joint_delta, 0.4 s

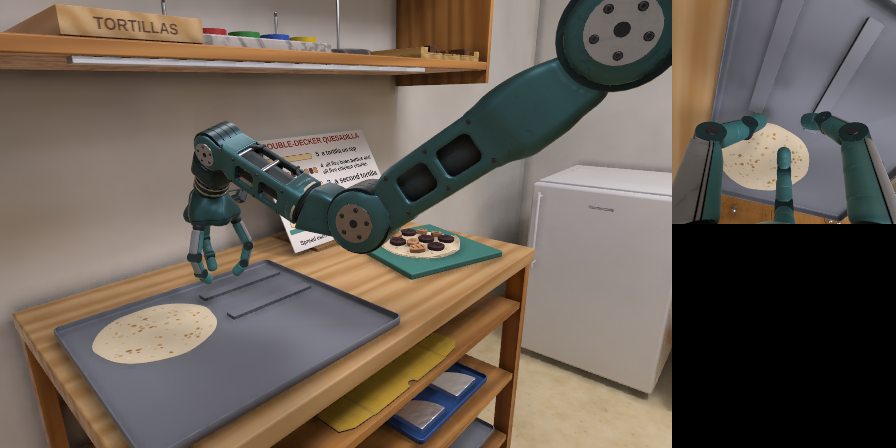R joints -11 46 71 -17 -81 -156, 656 78 76, 0 -1 -100, -96 27 0, 47, tips 0 -32 153, 27 16 153, -28 16 153. Torso joints 657. Base. Camera 13 546 384, 59 -76 -28, -79 -61 -3

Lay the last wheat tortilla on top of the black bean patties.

R448552360532602476499t500500500i500500500m500500500 B500500500
